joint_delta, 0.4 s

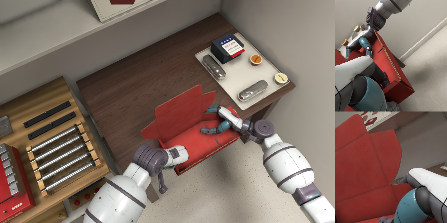R joints 3 13 10 85 103 -46 -40, 590 -234 768, 33 84 -42, 91 -17 38, 36, tips 31 34 151, 29 92 155, 6 89 154. L joints 46 32 -68 105 52 -61 -32, 509 -28 781, 17 14 -98, 0 99 14, 5, tips 22 -46 152, 30 -71 153, 6 -72 152. Torso joints 558. Base. Camera 263 86 1754, 42 -20 -89, -51 -86 -5

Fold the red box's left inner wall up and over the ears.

R511576475518474460594521t490486502i500505500m500507500 L466535524511544603441495t503471488i500515494m501507497 B500500500
